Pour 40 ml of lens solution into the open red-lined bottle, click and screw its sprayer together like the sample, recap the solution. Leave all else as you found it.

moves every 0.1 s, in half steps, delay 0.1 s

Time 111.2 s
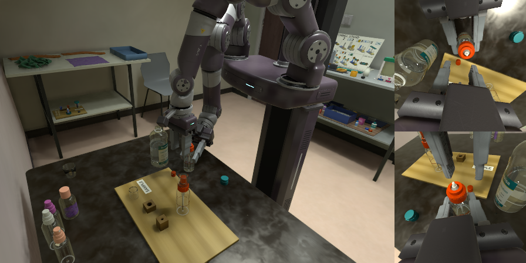C529 R498621426463544418409500541036e518528468 L492612421500600500578500437040e521492428

L485540485500438500500
L487534489500448502500
L490526493500464502500
L496516496500478502500
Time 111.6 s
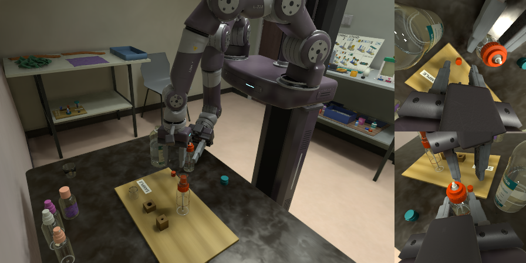C529 R498621426463544418409500541036e518528468 L488622418500600500598500480040e517501425

L500508498
L502502500500498500500
hold
L500498502
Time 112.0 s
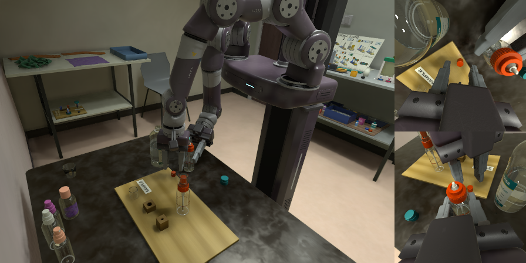C529 R498621426463544418409500541036e518528468 L487624417500600500599500490040e516503424

hold
L500500502500500500486
L500506500
L500516500
